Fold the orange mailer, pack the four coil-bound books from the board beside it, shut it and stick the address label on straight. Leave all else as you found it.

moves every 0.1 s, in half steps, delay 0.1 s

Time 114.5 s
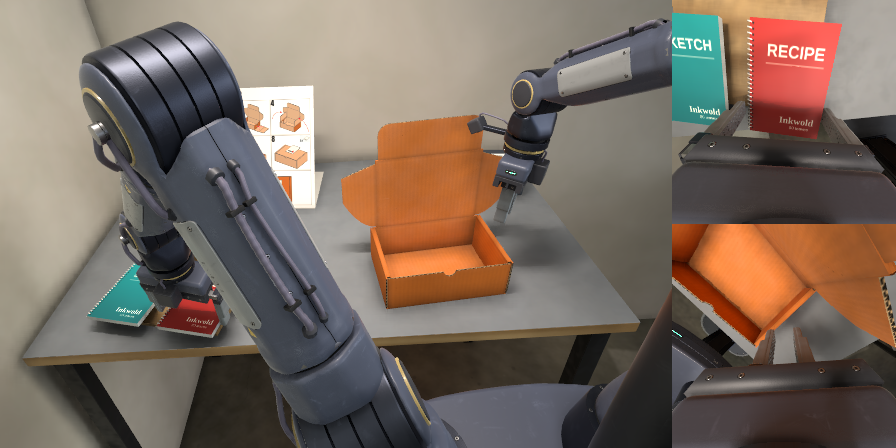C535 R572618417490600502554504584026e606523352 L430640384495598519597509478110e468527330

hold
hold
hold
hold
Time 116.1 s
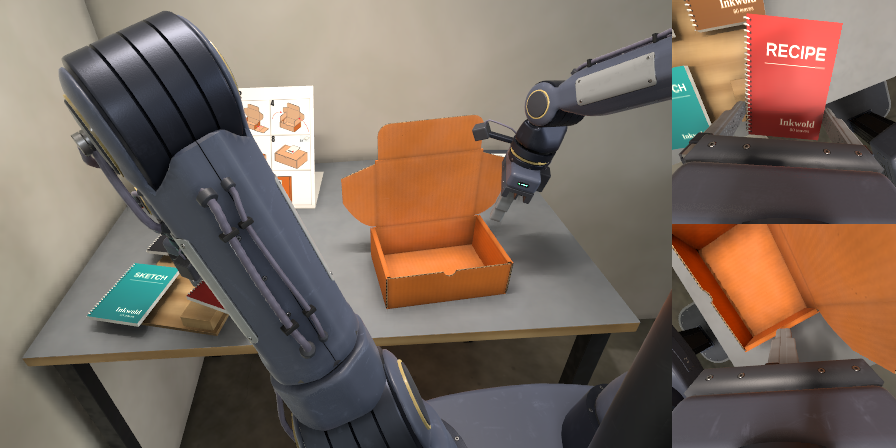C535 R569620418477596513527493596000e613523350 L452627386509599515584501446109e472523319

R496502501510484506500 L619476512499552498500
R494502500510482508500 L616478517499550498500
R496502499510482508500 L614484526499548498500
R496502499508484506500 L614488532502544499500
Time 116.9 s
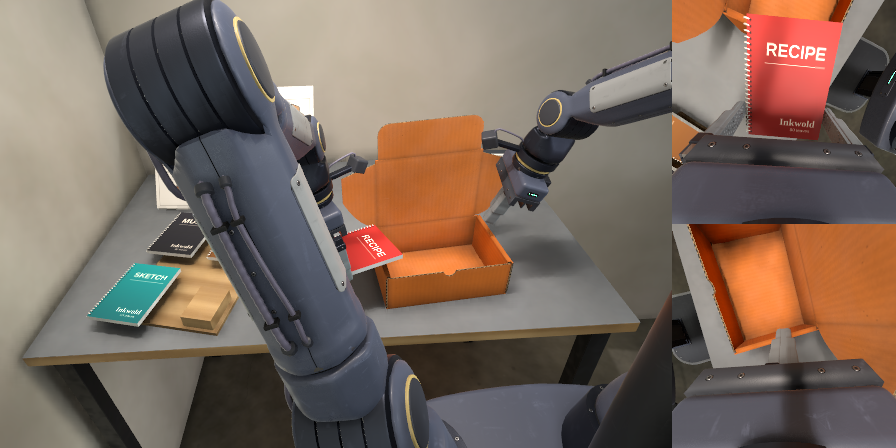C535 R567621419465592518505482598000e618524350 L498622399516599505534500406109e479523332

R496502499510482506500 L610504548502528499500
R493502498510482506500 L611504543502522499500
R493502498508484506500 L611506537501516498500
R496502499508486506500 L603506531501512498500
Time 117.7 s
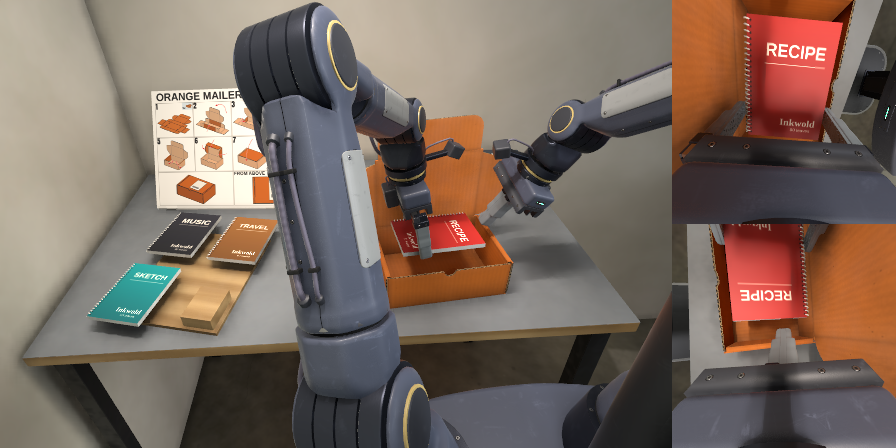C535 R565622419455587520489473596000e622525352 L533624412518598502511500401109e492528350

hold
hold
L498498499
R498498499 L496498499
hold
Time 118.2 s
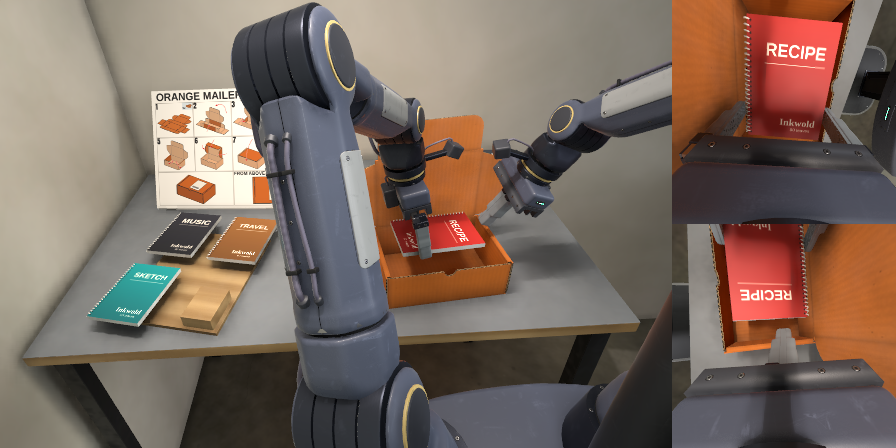C535 R565622419455587520489473596000e622525352 L532624412518598502511500401109e491528350

hold
hold
L499532498
R495502497 L498568501
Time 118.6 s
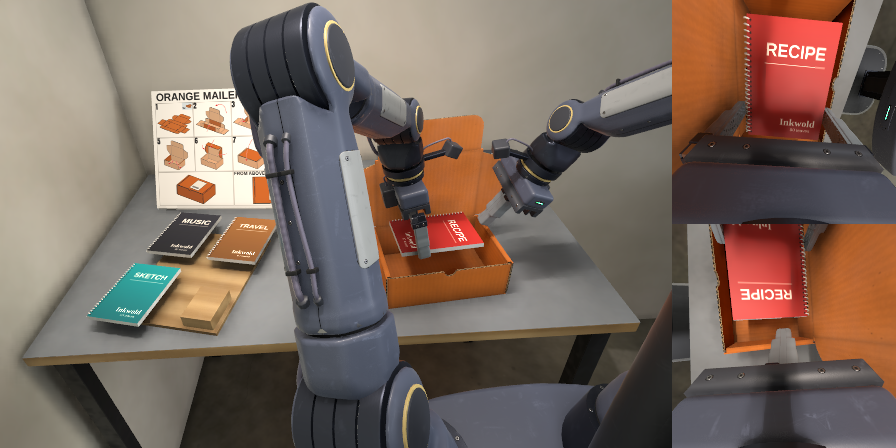C535 R565622419455587520489473596000e622525352 L532624412518598502511500401109e491528350

R467524494 L498590501498500501500
R437548490 L498588499
R422562487e446516555 L498568499
R422564487 L499546496
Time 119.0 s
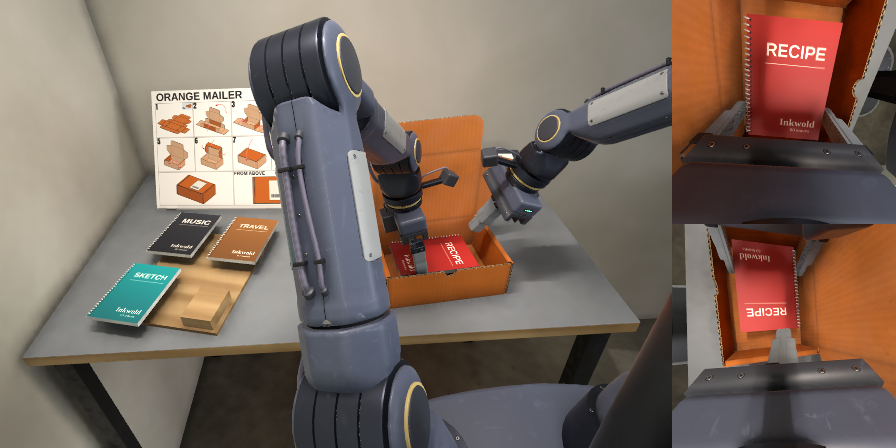C535 R558627418455587520489473596000e618526356 L532640413517598501511499401109e493533358

R435562490502500499500 L499526498
R452558492 L499518498
R474534494 L499508498
L501502498
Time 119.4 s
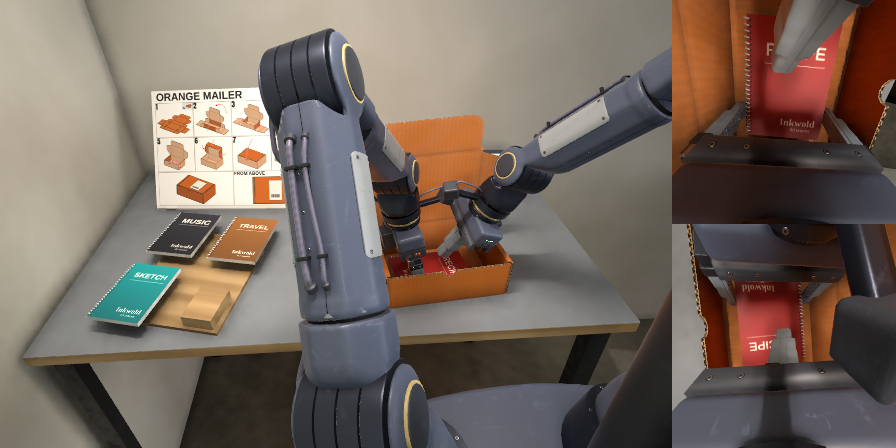C535 R545640417455587520489472595000e608531367 L531648413517598502512500401109e494535362

L501500498500500500500
hold
L501500498498500501510
R500500500 Le509500502
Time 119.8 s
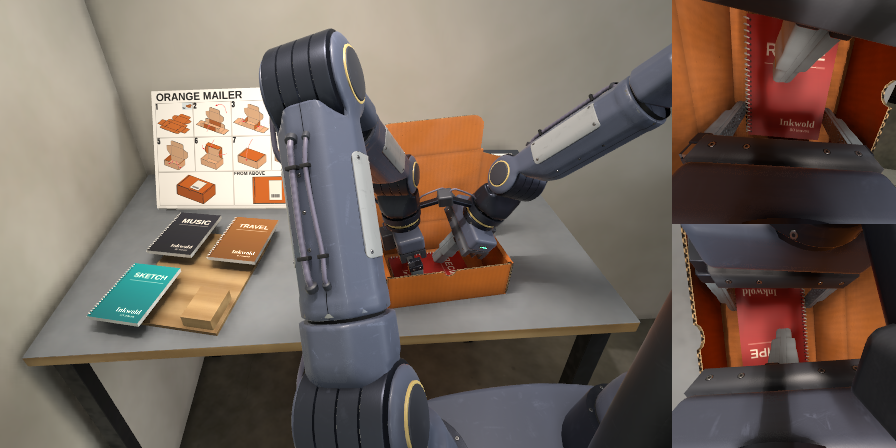C535 R544642416455587520489472595000e606532368 L531648413517598503512500401109e494535362

R500502500
R501504498
hold
R499502498
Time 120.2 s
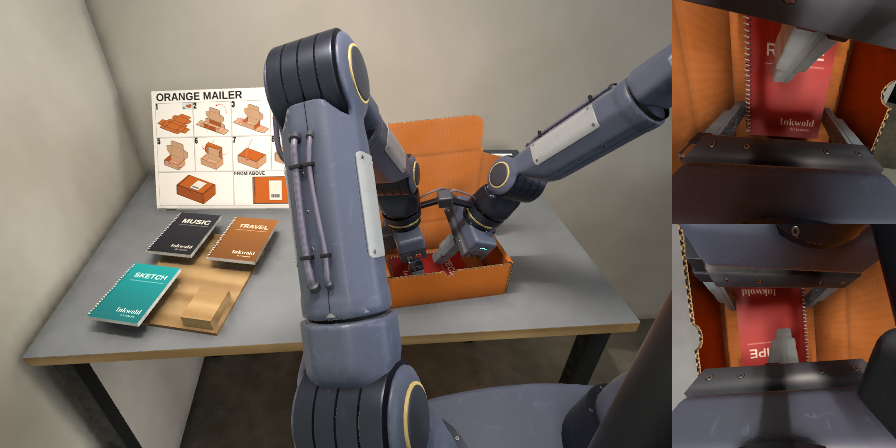C535 R544643416455587520489472595000e606532369 L531648413517598502512500401110e496535362

R499504498
R499508498 L499500498502500499500
R499510498 L499498498
R499512498 L501496498506500500500
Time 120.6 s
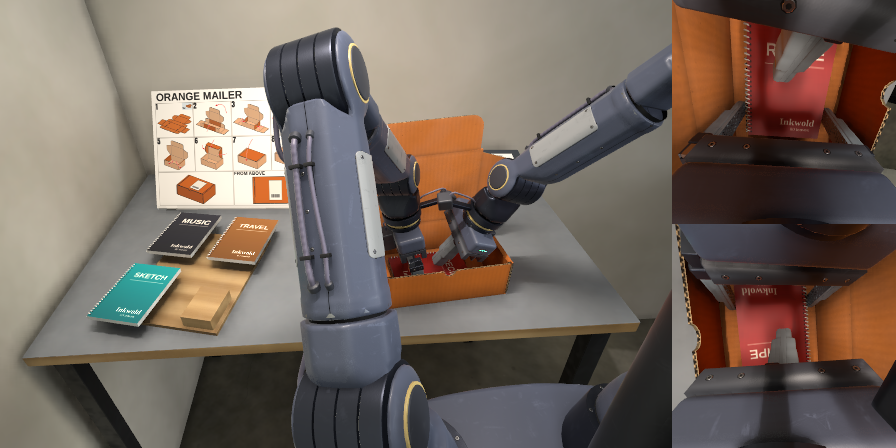C535 R544644416455587520489472595000e606532370 L531648413517598503512501401110e496535362

R499512498 L501492498509500502500
R501510498 L501486498
R502512499 L501480498
L499470498
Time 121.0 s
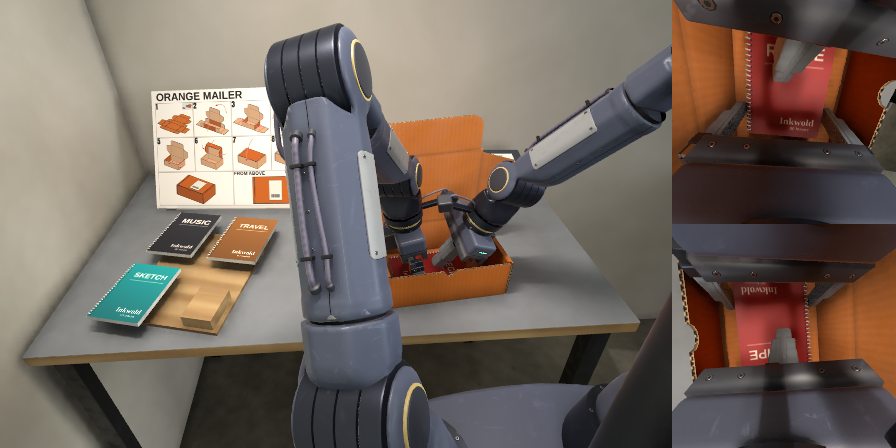C535 R544645416455587520489472595000e607533371 L532646413516598506512504401110e496533360

L499458498499500498500
L494438500496500499500
R500510500 L485416498494500500500
R508492500 L471410491496496499500
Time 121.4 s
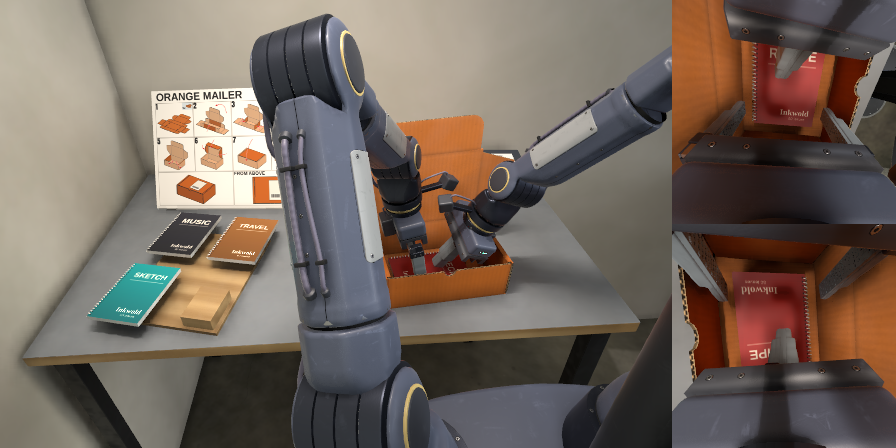C535 R544645416455587520489472595000e607533371 L531637413517598504512502401110e494531356

R516470500 L455420485498492501500
R530446503 L429448475501482502500
R542436501 L407474469501476504500
R555438504 L396490467503470503500
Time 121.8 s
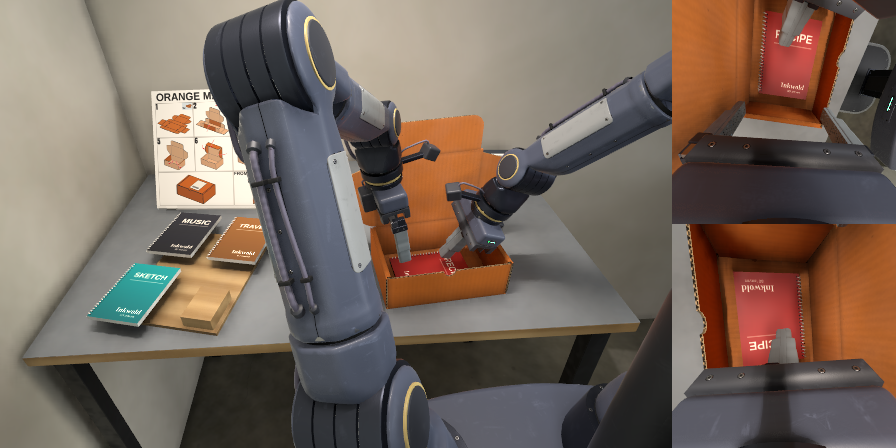C535 R548638417455587520489472595000e610531366 L519623409516599505521502402110e487526344

R562440507 L393494472503470503500
R566440508 L393494485503466503500
R562442507 L391492502503462503500
R540462504 L392492522505460505500
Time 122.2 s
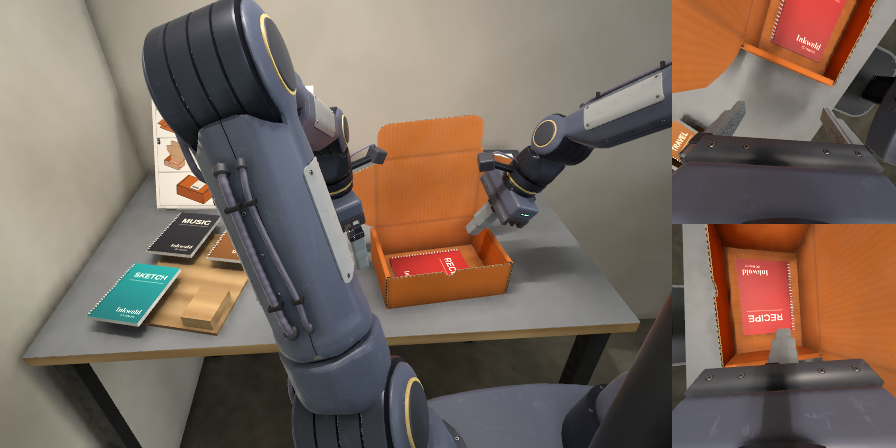C535 R561625418455587520489472595000e619526356 L497622405512599510543504410110e480523333

R515486500 L398492537505458505500
L396494546505456505500
L401494549503456505500
L401492549506456507500
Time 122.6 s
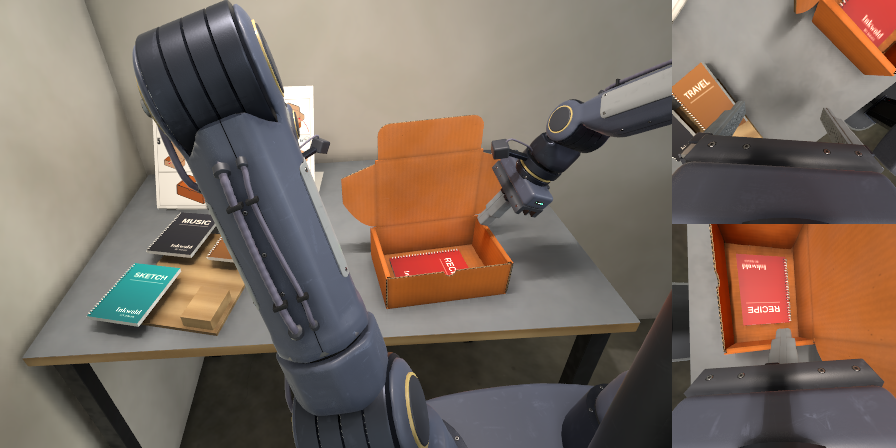C535 R564622419455587520489472595000e622525352 L475620413505598516568509427110e478524334

L401492549506456507500e505514542
L401492547505458505500
L405496548505458505500
L414518541506452507500
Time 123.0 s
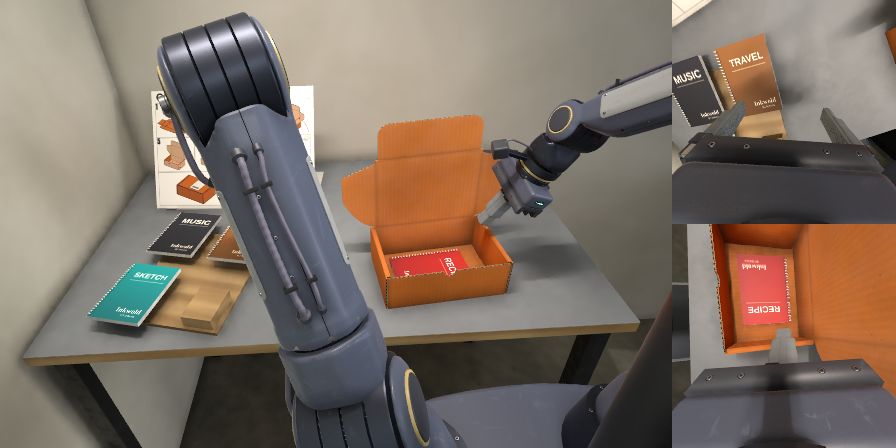C535 R564622419455587520489472595000e622525352 L455619423496598520586513451110e478527342

L431538530506452507500
L463532516505468505500
hold
hold
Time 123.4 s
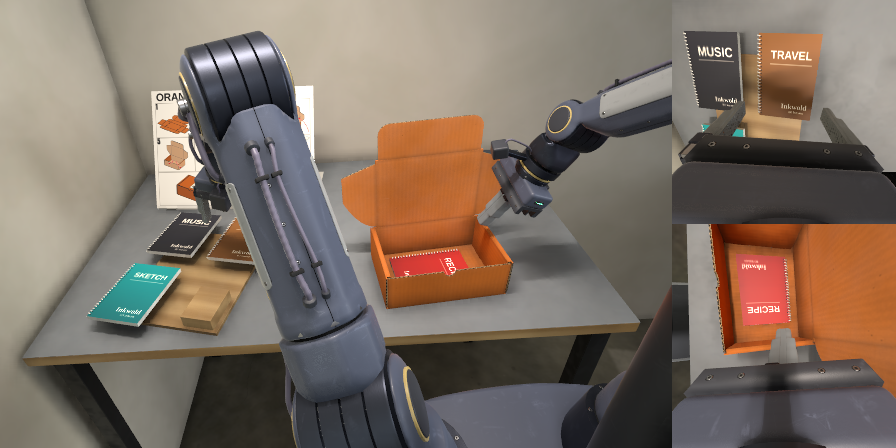C535 R564622419455587520489472595000e622525352 L443625428487597521596517477110e478532352

hold
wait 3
L504498499
hold
hold
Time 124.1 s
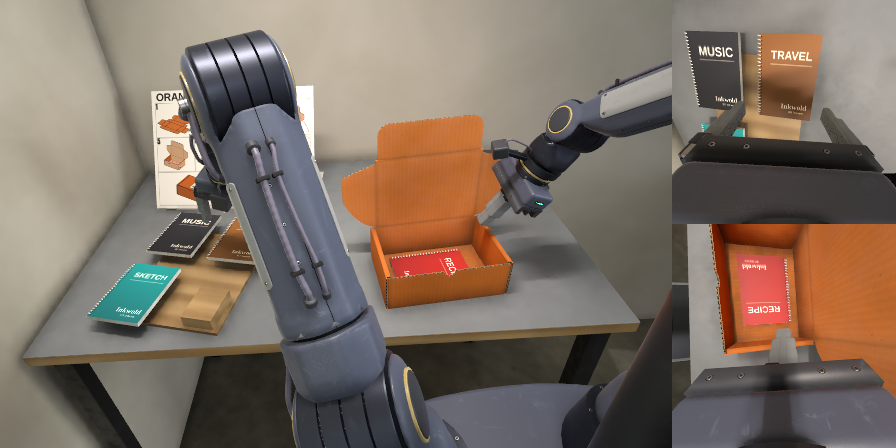C535 R564622419455587520489472595000e622525352 L443624428487597521596518477110e478532352

hold
L501534502500498500500
L501566504
L501574504499498498500
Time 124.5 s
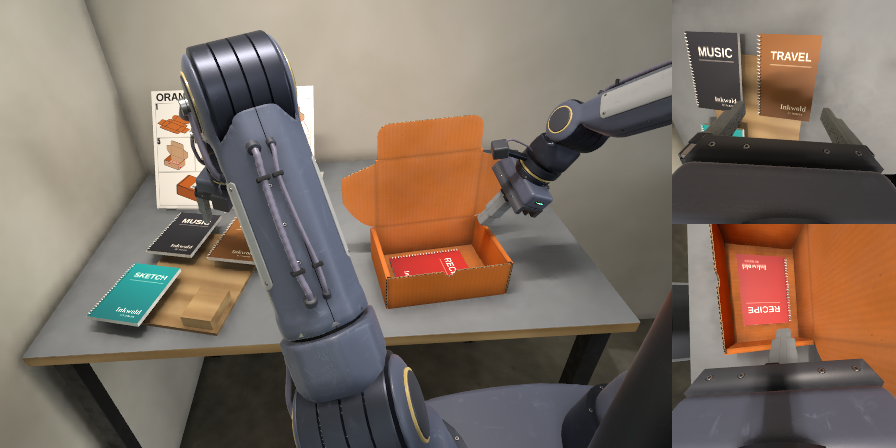C535 R564622419455587520489472595000e622525352 L443626429487597521596518477110e478533353

L498552501
L494526500
L490508501
L490500503
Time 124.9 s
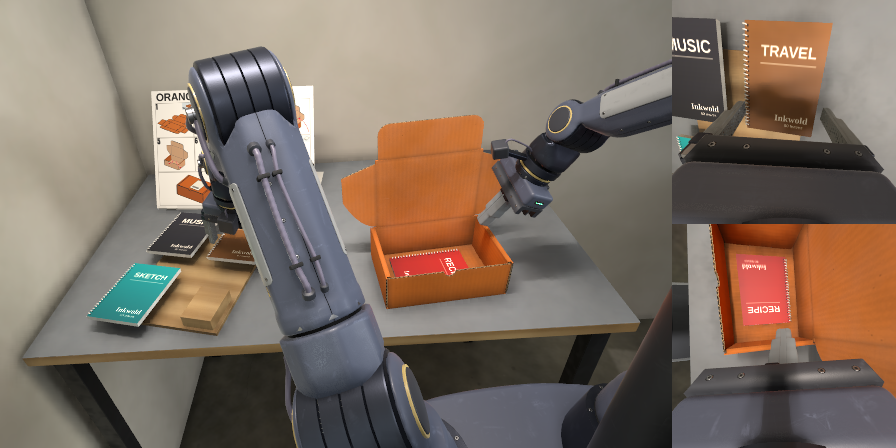C535 R564622419455587520489472595000e622525352 L443638430488597520596517478110e476537358

L492500500499500496500
L494504500497500488500
L498508499497500480500
L499510498496500478500
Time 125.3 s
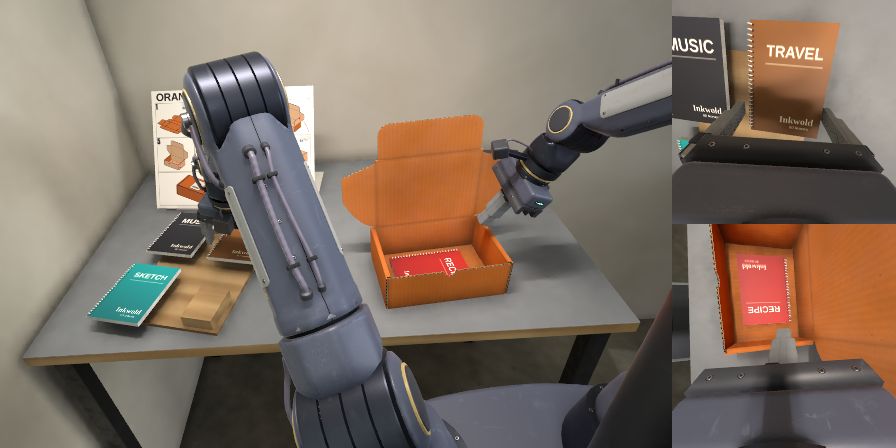C535 R564622419455587520489472595000e622525352 L441639430491598520597513478110e474539359

L499506498495500483500
L502504499497500488500
hold
hold
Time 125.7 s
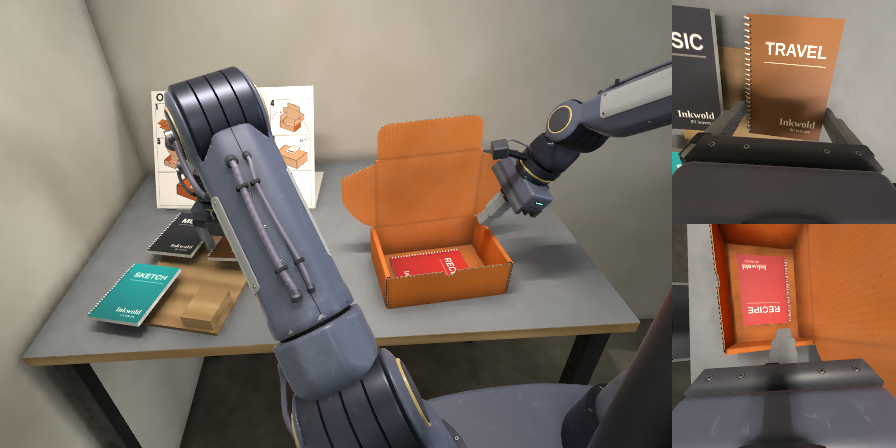C535 R564622419455587520489472595000e622525352 L441641430504599517597500478110e468542360

L501498498
L501498498500500500490
hold
hold
hold
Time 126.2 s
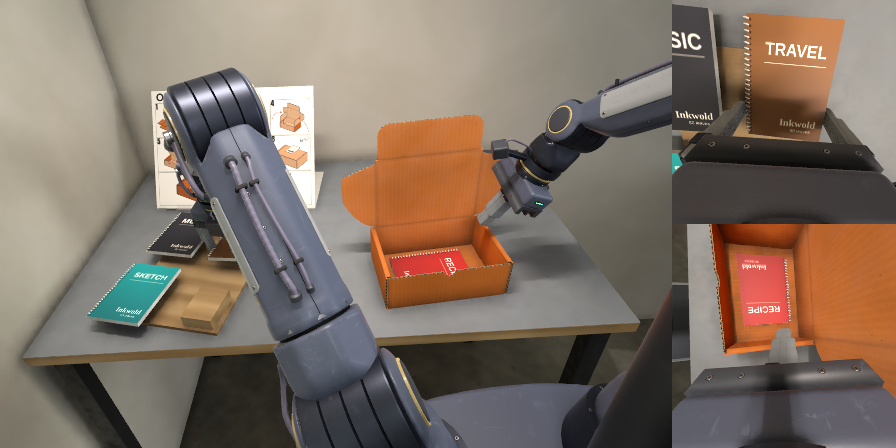C535 R564622419455587520489472595000e622525352 L441641430504599517597500478109e468542360

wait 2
L501494498
L501472498
L507450494500502500500
L528442472500516500500
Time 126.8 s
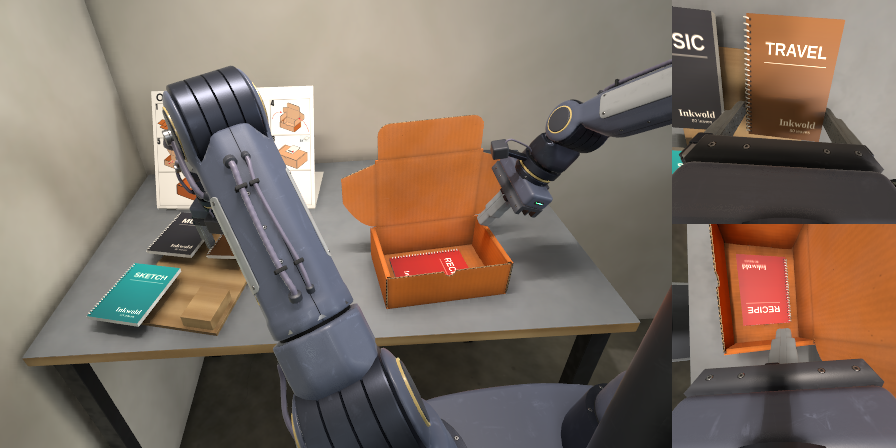C535 R564622419455587520489472595000e622525352 L441638430504599517597500477109e468542359

L552452445500530500500
L571462425502542499500
L582470417500546500500
L583474416500548500500
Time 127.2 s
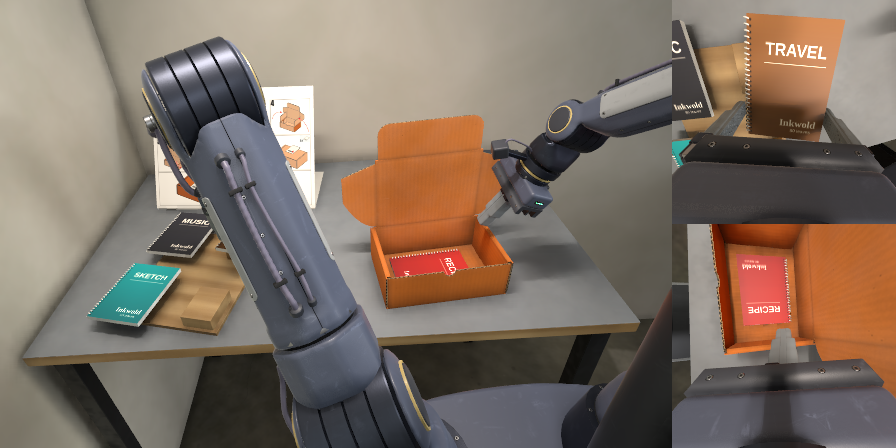C535 R564622419455587520489472595000e622525352 L452629419508598516590500456109e471533348

L585474416500550500500
L584476418499548498500
L591476422498550499500
L603480444498550501500
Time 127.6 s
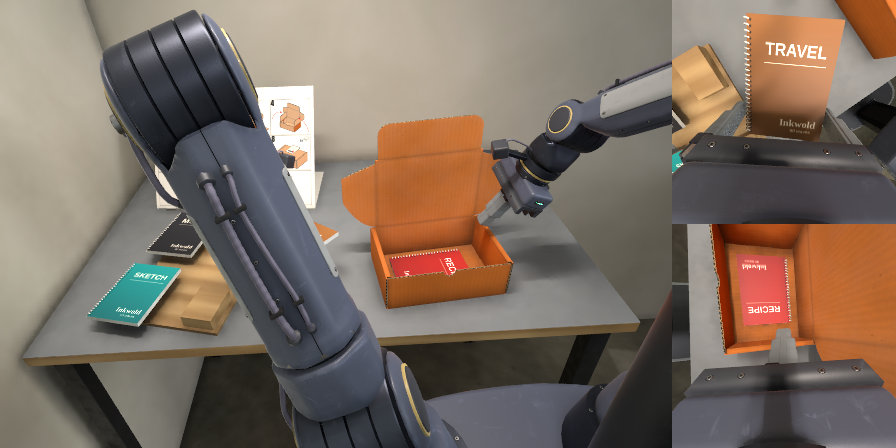C535 R564622419455587520489472595000e622525352 L469624402513598513570500428109e473525331

L612486471500550500500
L614492501500548500500
L612498524499542498500
L613500539499538498500
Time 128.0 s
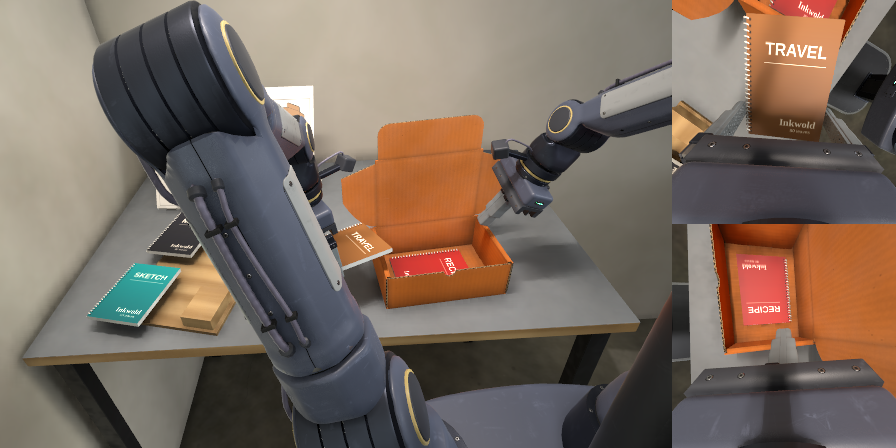C535 R564622419455587520489472595000e622525352 L495622399516599506538500407109e476524329

L610502540499534498500e536508567
L610502540502530499500
L611504537502522499500
L611506537502516499500
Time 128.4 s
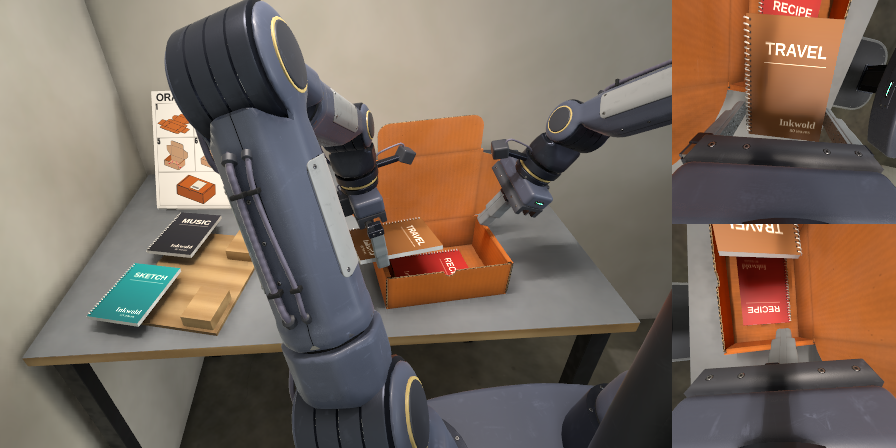C535 R564622419455587520489472595000e622525352 L515623407517599503519500402109e482525339

L603508531499512498500
L569504519
hold
hold
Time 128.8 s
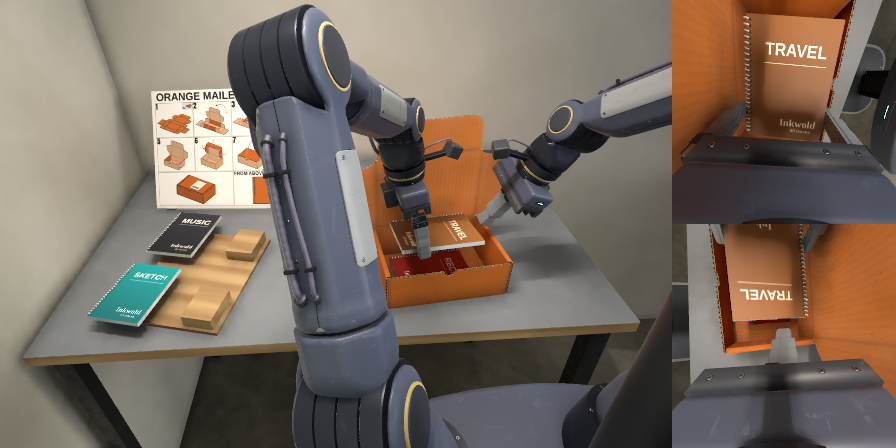C535 R565622419455587520489472595000e622525352 L532624412517599501512499401109e490528351

L497498497502500499500
hold
hold
hold
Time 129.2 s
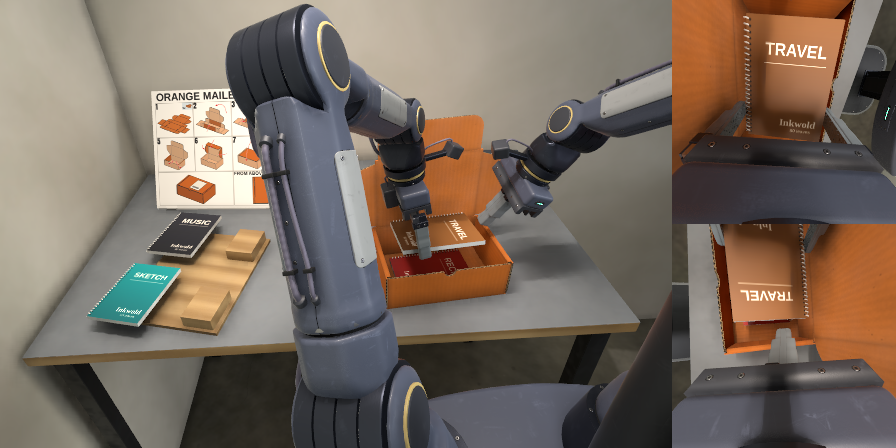C535 R564622419455587520489472595000e622525352 L532624412517598502512500401109e490528350

hold
L498498499
L496498499
hold
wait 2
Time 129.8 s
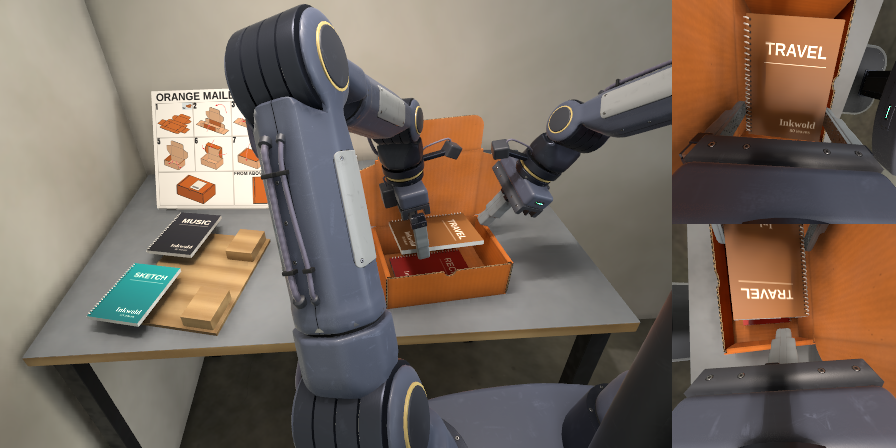C535 R564622419455587520489472595000e622525352 L531624412517598502512500401109e490528350

L500530500
R495502497 L501562502
R468522496 L500582500
R438542491e459510540 L499582498
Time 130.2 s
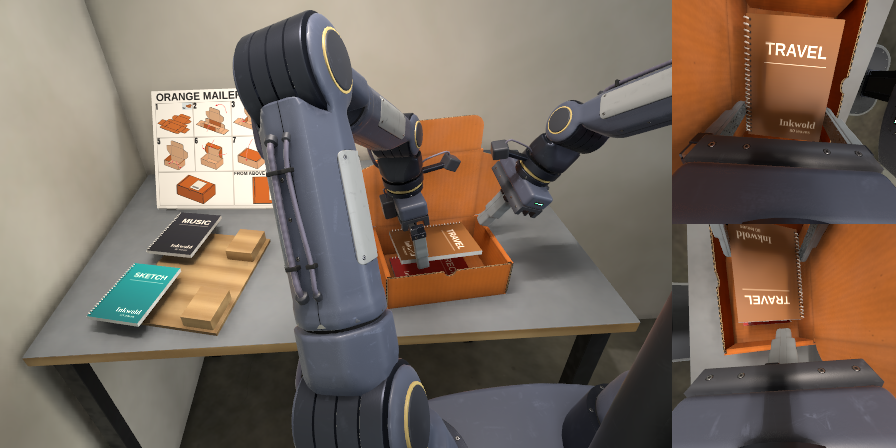C535 R564623419455587520489472595000e622525352 L532633413517598502512500401109e491530353

R422552487e447514549 L498560499
R422554487e443516550 L499538496
R438552491 L499520498
R455552493 L499514498
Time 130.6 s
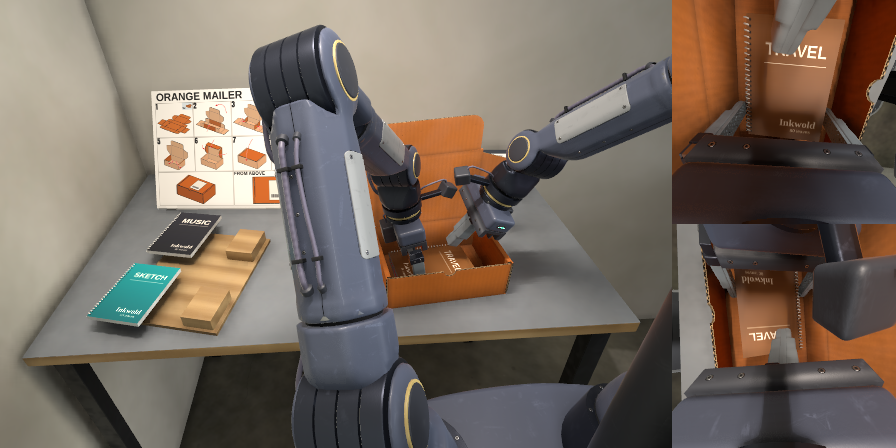C535 R548634417455587520489472595000e612528361 L532644413517598502512500401109e493534360

R476532496
R491512496
L501502498
hold
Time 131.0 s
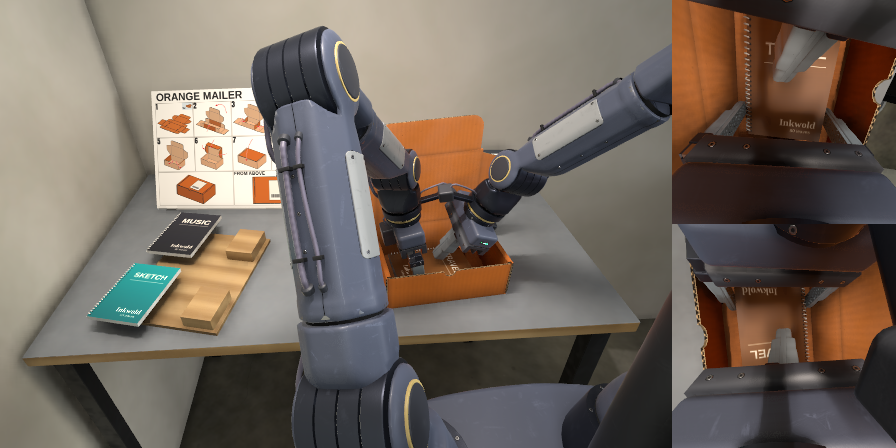C535 R544640416455587520489472595000e607531367 L531645413517598503512501401109e493534361

L499498498500500500500
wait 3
L501498498500500500510
R499500498
R499502498
R499504498
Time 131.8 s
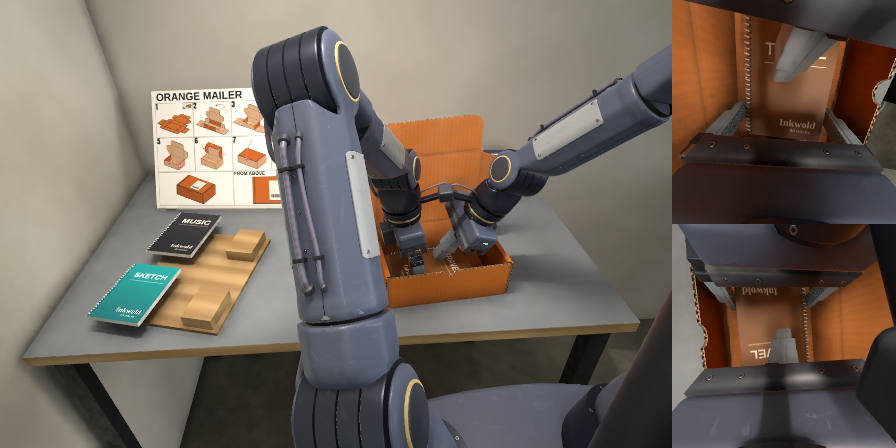C535 R544640417455587520489472595000e607531367 L531645413517598503512501401110e493534361

R501504498
R501504498 L499500498
R499508498
R500512500 L501500498
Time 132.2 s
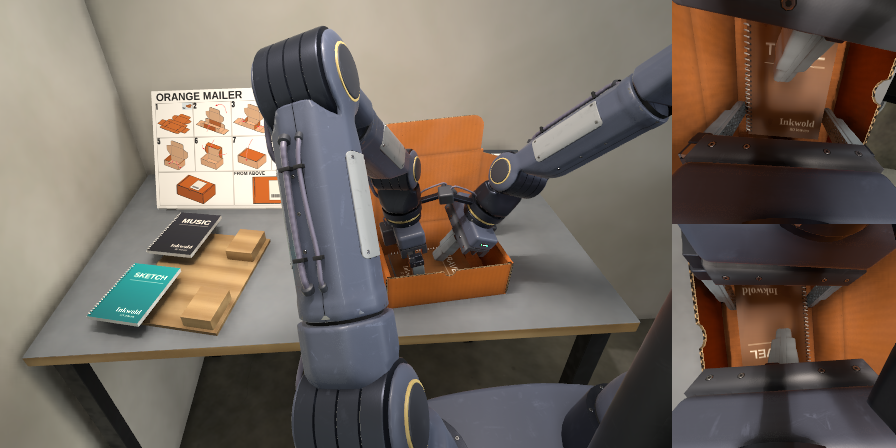C535 R544641416455587520489472595000e607531367 L531645413517598503512501401110e493534361

R500512500 L501498498504500501500
R502512499 L501494496508500500500
R499512498 L501486498
R499512498 L501478498
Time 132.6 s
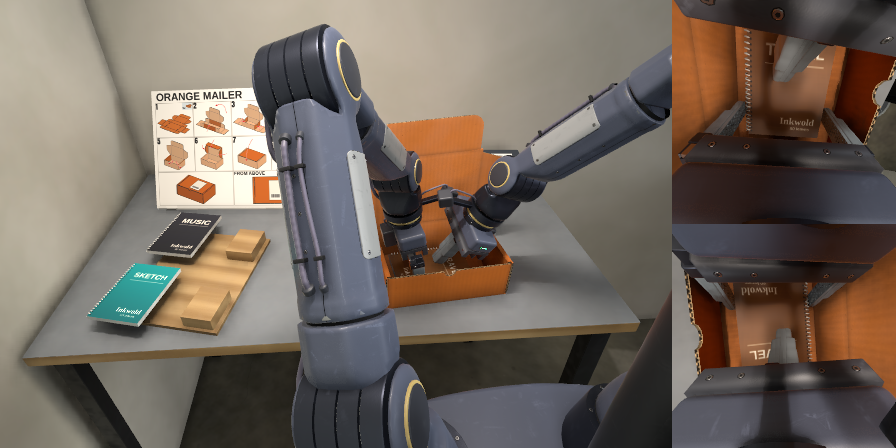C535 R544642417455587520489472595000e607532369 L532645413517598506512504401110e493534360

L501468498500500500500
L499458498498500501500
L491438498494500500500
R502508499 L481416497494500500500
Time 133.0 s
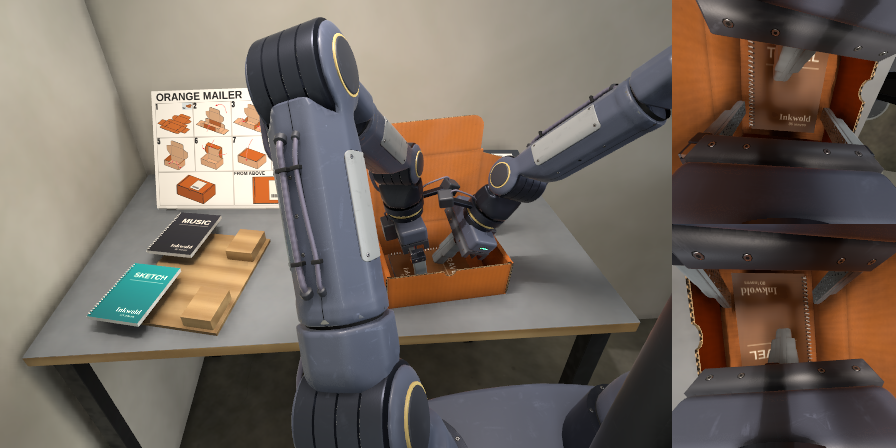C535 R544642416455587520489472595000e607532369 L531639412517598506512504401110e492531355

R512486499 L458416488496494499500
R525458502 L434436478498486501500
R547432504 L413464469501478502500
R570424507 L400480464503472503500
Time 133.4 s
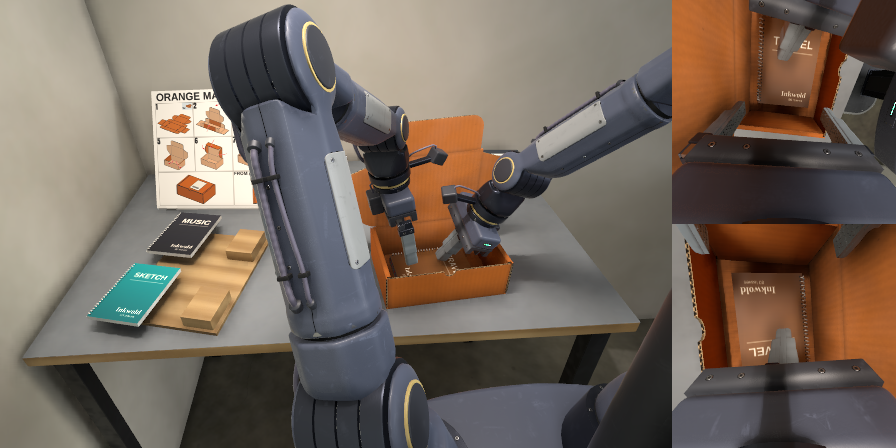C535 R547637417455587520489472595000e611529363 L521624410517598505519501402110e484526343

R587426508 L393490464501470504500
R583432509 L392492468503470503500
R555456506 L390494473503470503500
L386494476503472503500
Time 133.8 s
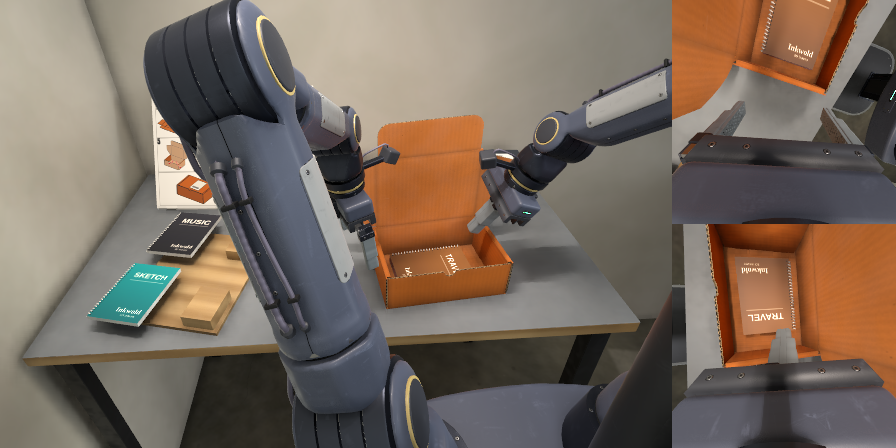C535 R562624419455587520489472595000e621526354 L502622404514599509536503407110e479524333

L385496480503472503500
L386496484503472503500
L389496486503474503500
L385494487503472503500
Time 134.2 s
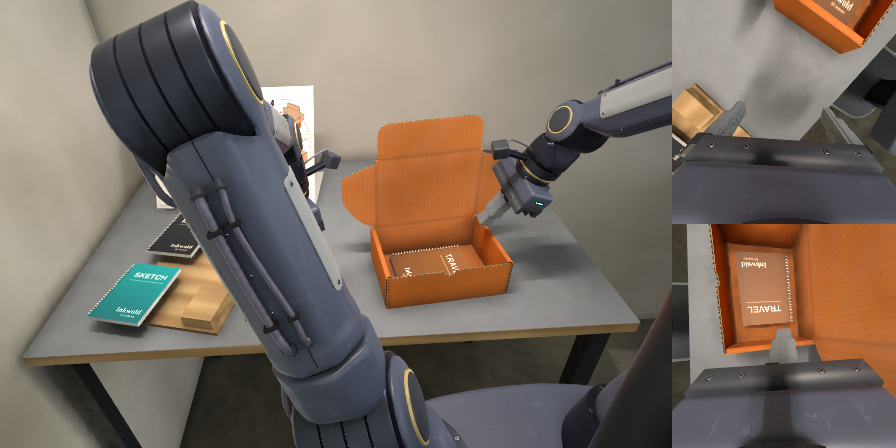C535 R564622419455587520489472595000e622525352 L479621400510599514554506416110e474523324

L387494486503472503500
L387496486503472503500
L387496486503472503500
L389496486503474505500
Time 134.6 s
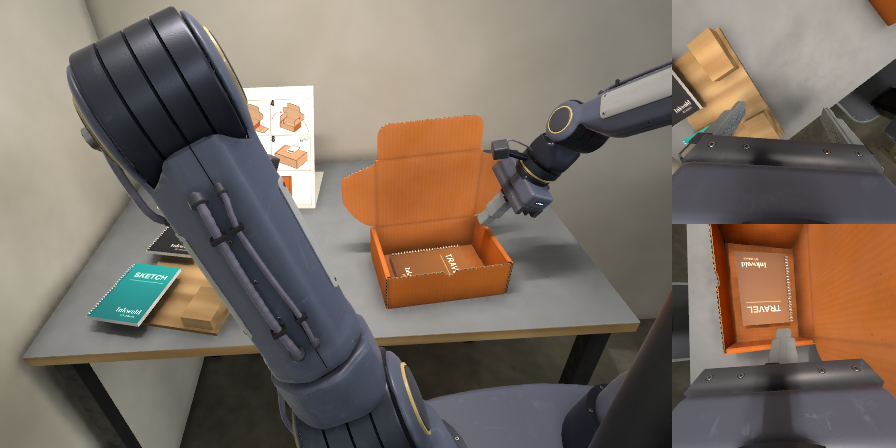C535 R564622419455587520489472595000e622525352 L452620397504598517571509430110e472524322

L387494486503474505500
R501498498 L384496485503472503500
L389496486503472503500
L386496484503472503500
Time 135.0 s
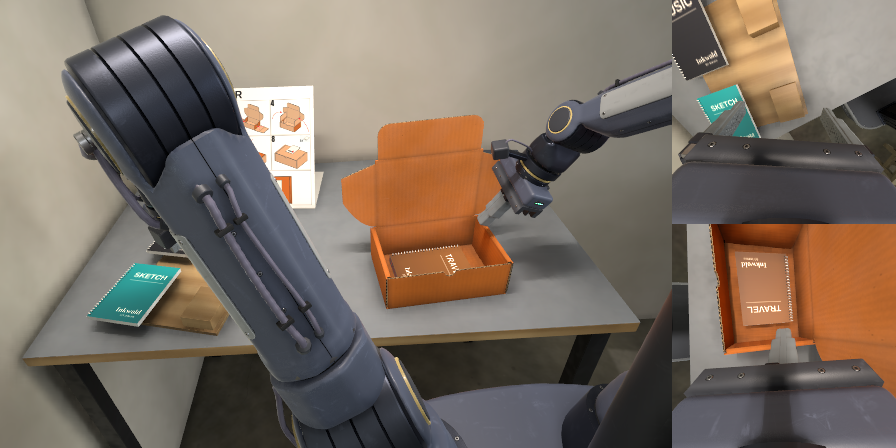C535 R564622419455587520489472595000e622525352 L429620394499598520583512446110e468526326

L385494487503472503500
L389498486503472503500e477522539
L408520487503468505500
L425538489506464507500
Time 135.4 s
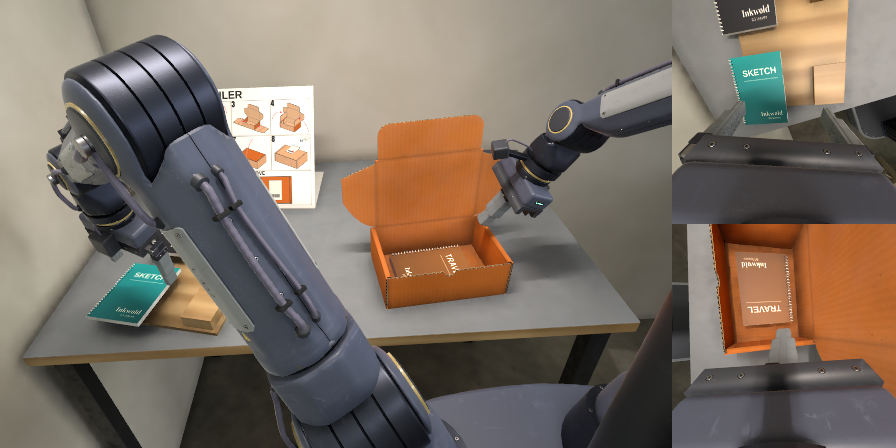C535 R564622419455587520489472595000e622525352 L409619392494598520591514461110e464529331

L457532493503474503500
hold
L502498499501498502500
hold
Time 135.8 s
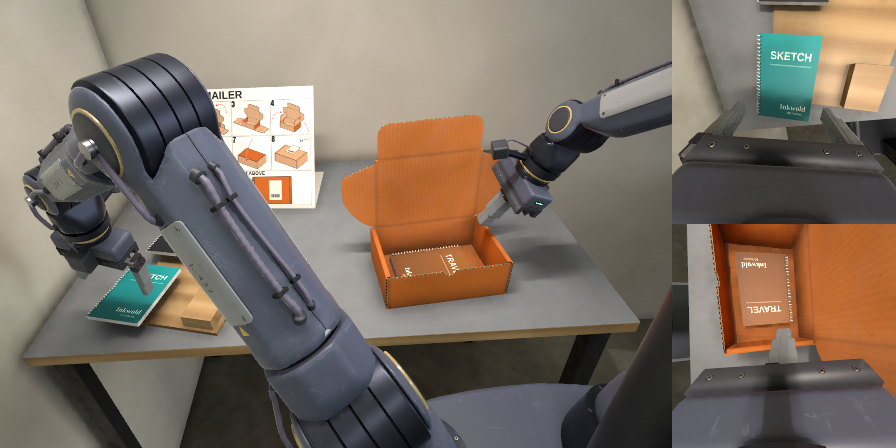C535 R564622419455587520489472595000e622525352 L398625390488597520596517478110e461532336

hold
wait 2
L504498499
hold
hold
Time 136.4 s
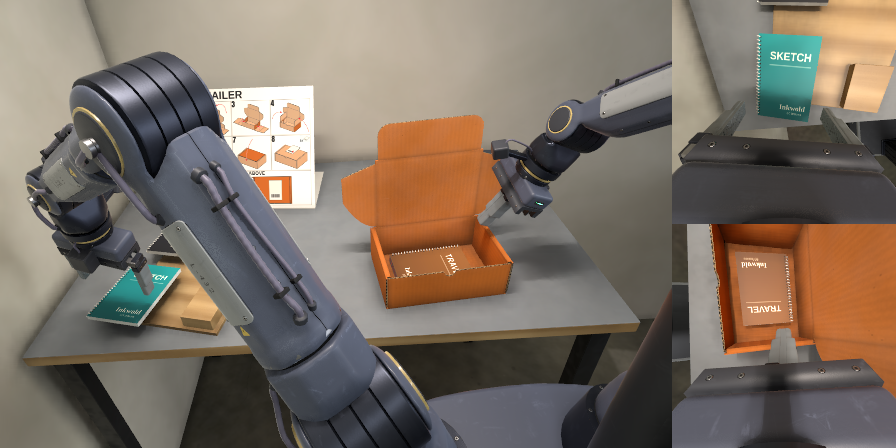C535 R564622419455587520489472595000e622525352 L398625391487597521596517478110e462532336

hold
L500532500
L497564503
L497570503
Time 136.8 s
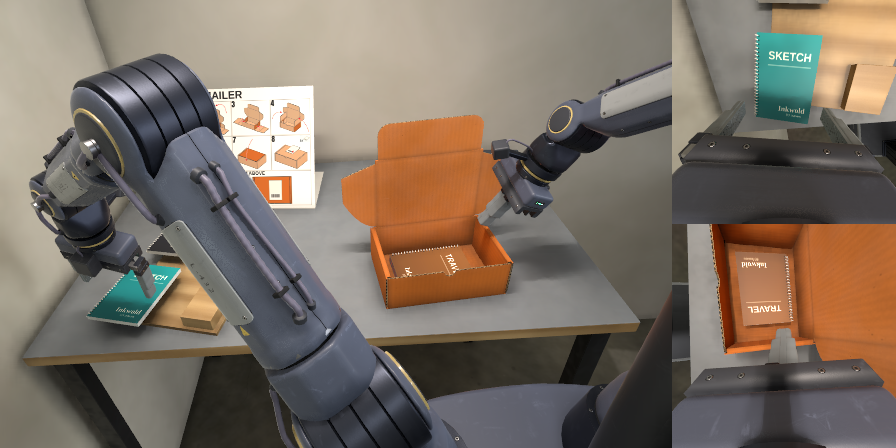C535 R564622419455587520489472595000e622525352 L398631391487597521596517478110e460534339

L498550501
L496526501
L490508501
L490500501501500498500
